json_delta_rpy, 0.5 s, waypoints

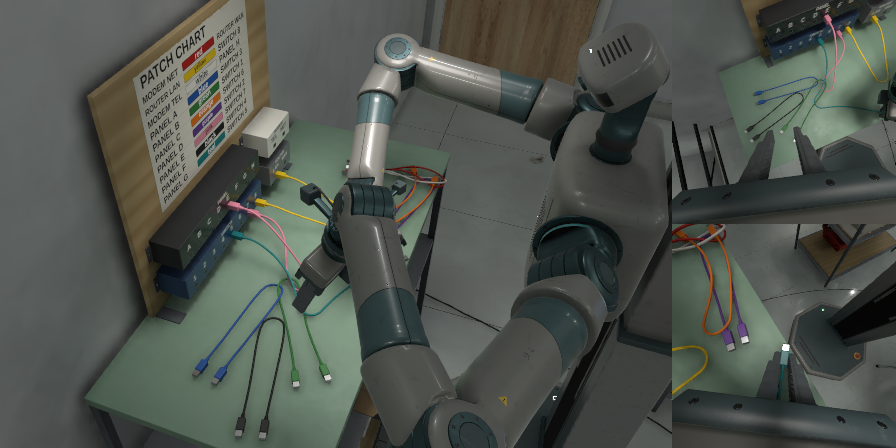R 405 -41 16, -27 -32 -91, -77 64 0, 14. L 474 335 262, 36 -10 -93, -27 -96 0, 36. Base. Camera 211 977 1054, 24 -70 -67, -94 -34 2

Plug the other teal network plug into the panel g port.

{"right": {"position": {"x": 9.5, "y": 7.9, "z": 24.5}, "rotation": {"roll": 0.1, "pitch": -0.4, "yaw": 2.3}, "grip": 0.00}, "left": {"position": {"x": -0.1, "y": 0.0, "z": 0.0}}, "base": {"forward": 0.1, "left": 0.0, "turn_left": 0.0}}
